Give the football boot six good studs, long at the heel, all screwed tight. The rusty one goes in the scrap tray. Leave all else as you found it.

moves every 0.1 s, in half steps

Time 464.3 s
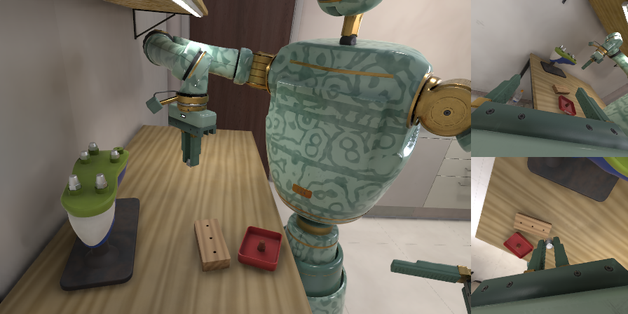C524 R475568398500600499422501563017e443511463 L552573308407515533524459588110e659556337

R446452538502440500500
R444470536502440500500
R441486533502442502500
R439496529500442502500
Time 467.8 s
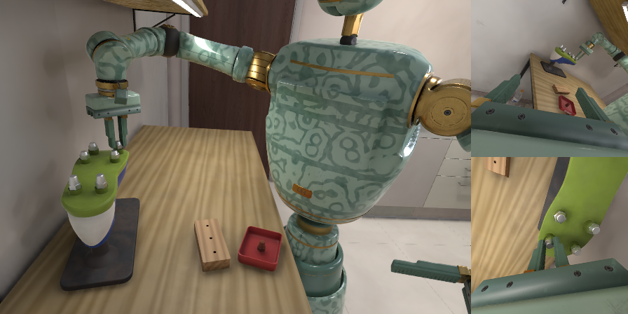C524 R428570411500600500431500428017e444508481 L552573308407515533524459588110e659556337

R500500500498554500500
R500500500498582500500
R500500502498602500500
R502500502498610500500
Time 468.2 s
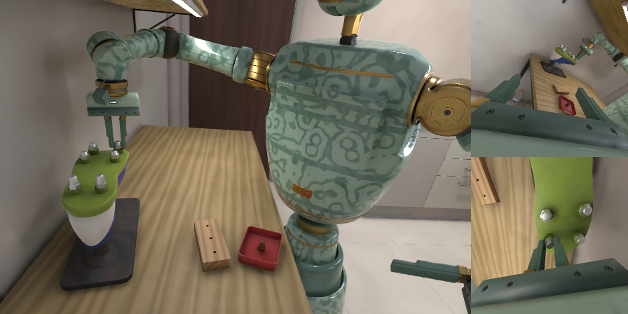C524 R428570411500600500406500466017e444510481 L552573308407515533524459588110e659556337

R502500500498612500500
R502500500498614500500
R502500500498614500500
R502502500498612500500e500502502
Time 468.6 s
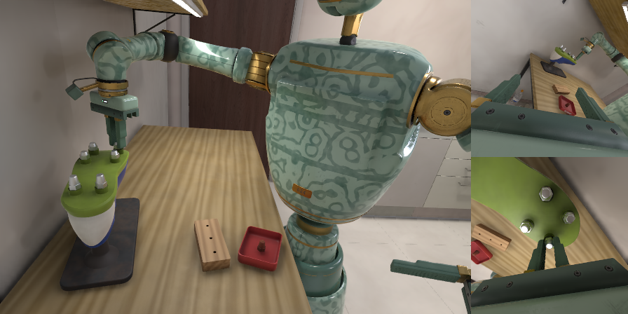C524 R428570411500600500417500555017e444512482 L552573308407515533524459588110e658556337

R502502500498612498500
R502502500498612498500
R502502500500612498500
R502502500500612498500
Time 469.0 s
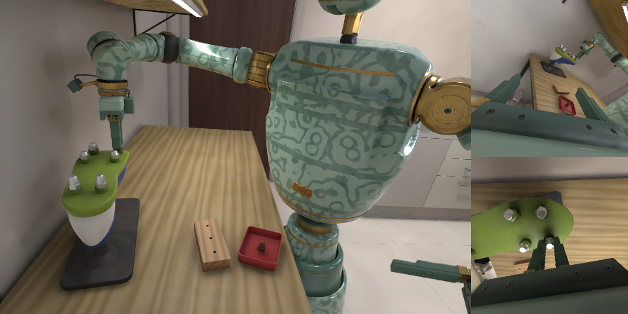C524 R428570411500600500485500599017e443513482 L552573308407515533524459588110e658556337

R502502498498612500500
R502502498498614500500
R502502498498614500500
R502502498498612498500
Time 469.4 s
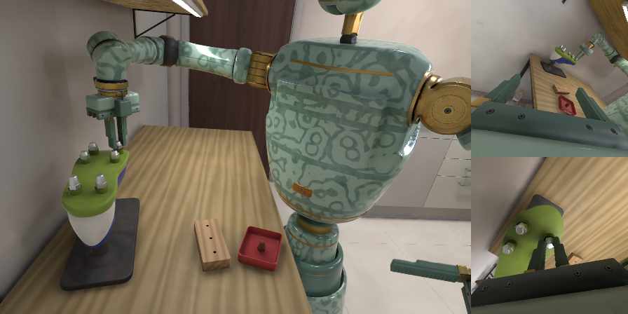C524 R428570411500600501555500583017e443516481 L552573308407515533524459588110e658556337

R502502498498612500500
R502502498498612500500e500506502
R502502498498608500500
R502502498498594500500
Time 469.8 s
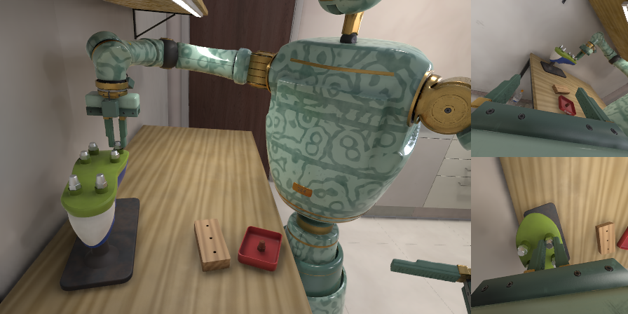C524 R428570411500600501599500516017e443517481 L552573308407515533524460588110e658556337

R502502498498570500510
R502500498498516500509
R502500500498464500500
R500498502500422500500
